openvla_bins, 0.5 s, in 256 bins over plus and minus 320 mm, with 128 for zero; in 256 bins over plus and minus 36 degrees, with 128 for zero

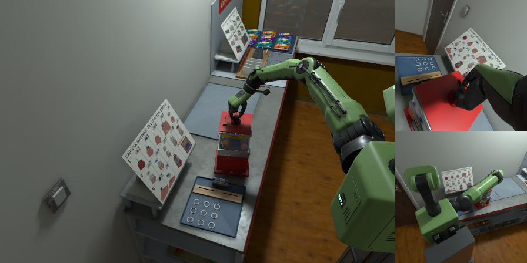R 190 -73 1369, 2 74 67, -94 25 -24, 12, tips 13 29 125, 16 69 126, 7 44 70, -10 41 62. Base. Camera 1210, -2 -74 -67

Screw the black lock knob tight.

128 128 128 128 128 128 48 123 123 129 131 133 129 128 128 128 128 128 128 128 128 128
